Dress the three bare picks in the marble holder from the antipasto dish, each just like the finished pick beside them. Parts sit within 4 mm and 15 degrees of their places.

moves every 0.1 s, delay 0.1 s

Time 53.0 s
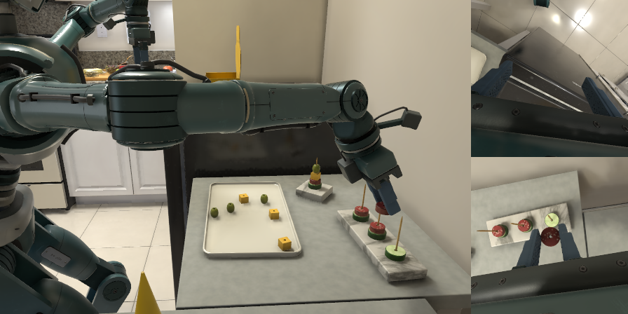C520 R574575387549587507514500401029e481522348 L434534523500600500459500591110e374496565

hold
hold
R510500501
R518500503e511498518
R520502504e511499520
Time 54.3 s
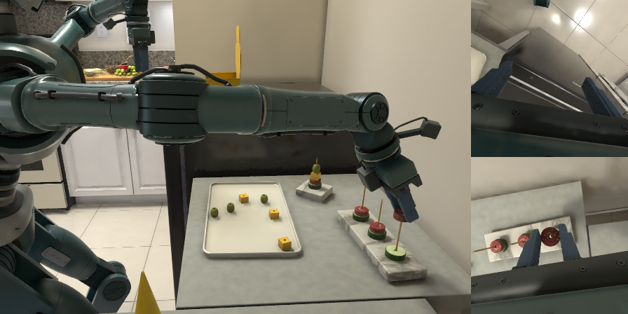C520 R583580388549587507513500401029e487525358 L434534523500600500459500591110e374496565

R500530500500500499497
R500527500501500499496
R499522500501500500509
R500514500
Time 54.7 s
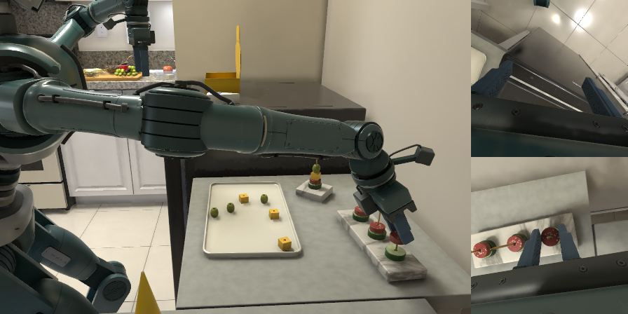C520 R583592388550586507514500401027e487530358 L434534523500600500459500591110e374496565

R500509500500500500515
R500504500
hold
hold
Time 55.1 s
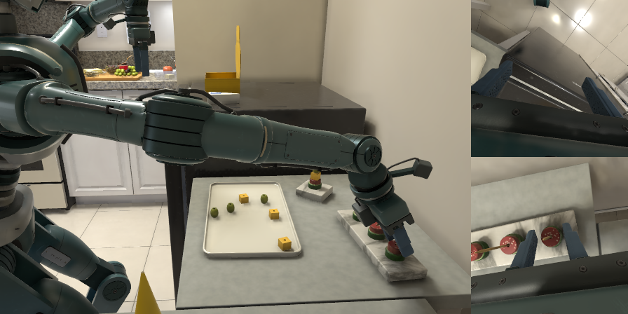C520 R583596388550586507514501401042e487532359 L434534523500600500459500591110e374496565

hold
hold
R491496499
R482492499499500500500
R471488499
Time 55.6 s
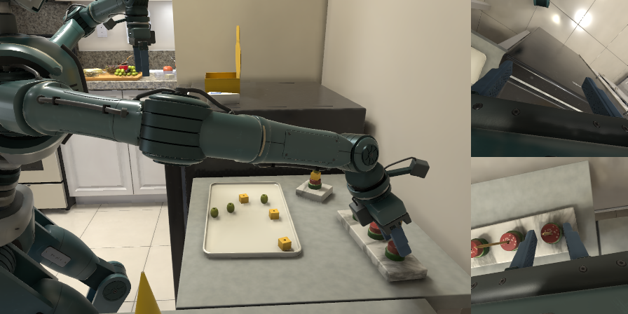C520 R581595388550586507514500401042e487531357 L434535523500600500459500591110e374496565

R464487503500500501497
R459487512500500501496
R457489524e485489481
R458493534500499500497
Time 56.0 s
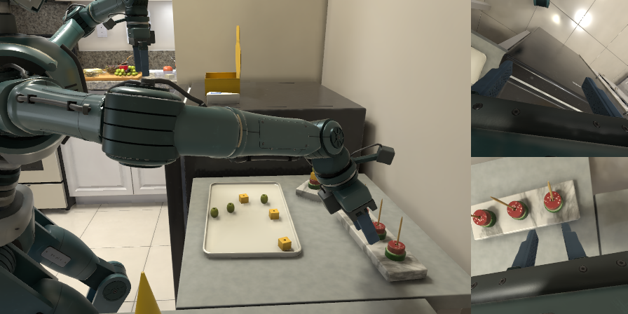C520 R565590391550587507514500401038e480527346 L434534523500600500459500591110e374496565

R462497539
R465499542500500501497
R467500543
R467503544500499501500
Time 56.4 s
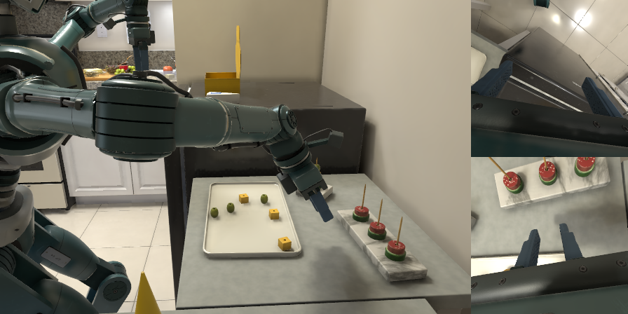C520 R549589407550586507514500401032e479525344 L434534523500600500459500591110e374497565

R468504544e513497519
R471506540e513497520
R474507535e512498520
R480508528e510500518
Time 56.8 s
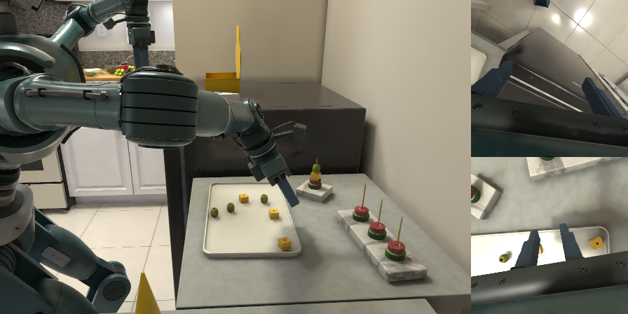C520 R536591424549587507515500401032e484524352 L434534523500600500459500591110e374496565

R486506520
R492504511
hold
hold
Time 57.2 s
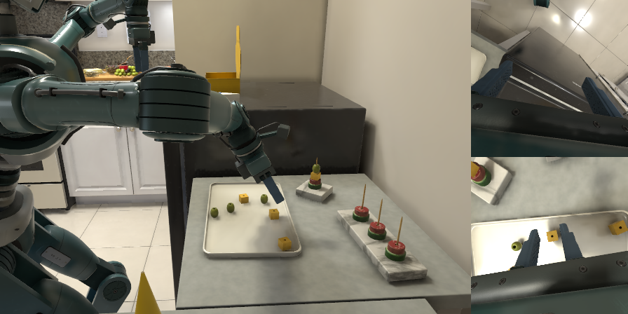C520 R531593432549587507515500401032e487524358 L434534523500600500459500591110e374496565

hold
hold
R500509499500499500497
R499517499500499500496
R499522499
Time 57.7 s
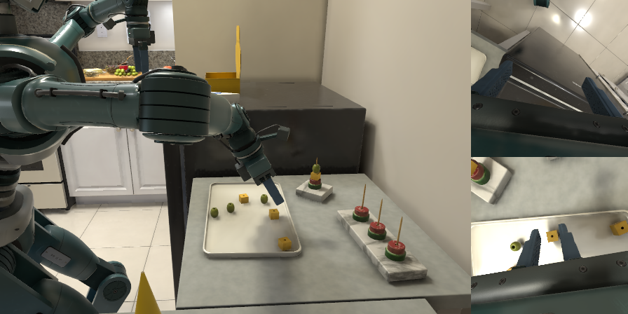C520 R531595431549587508516500401028e487525358 L434534523500600500459500591110e374496565

R499521501501500500497
R499517501
R500511500
hold
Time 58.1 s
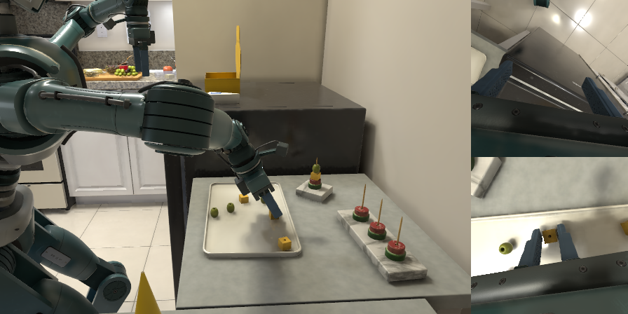C520 R530603432549587508516501401025e487529359 L434534523500600500459500591110e374496565

R500501500
R500500500500500500497
hold
R500500500499500500497
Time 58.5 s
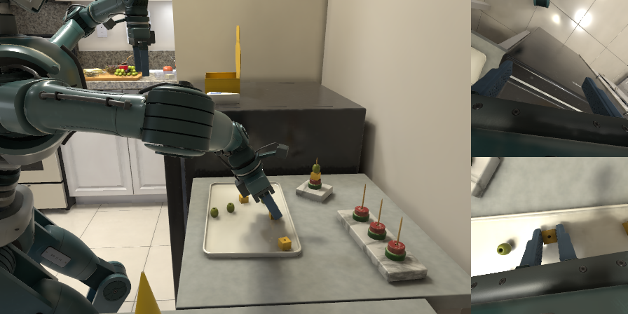C520 R530604432549587508516501401022e488529359 L434534523500600500459500591110e374496565

hold
R500500500500500500497
hold
R500499500
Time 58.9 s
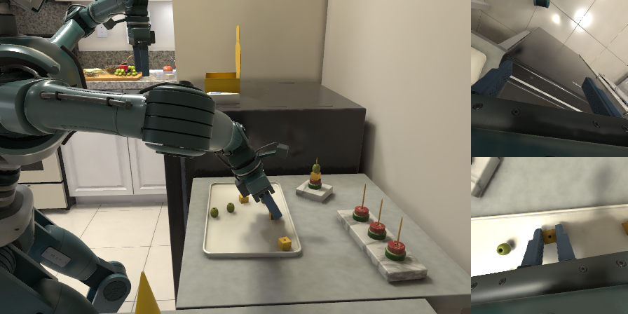C520 R530604431549587508516500401019e488529359 L434534523500600500459500591110e374496565

R500491500500500500496
R502482500500500500509
R505471499e498485497
R509464497e497482496
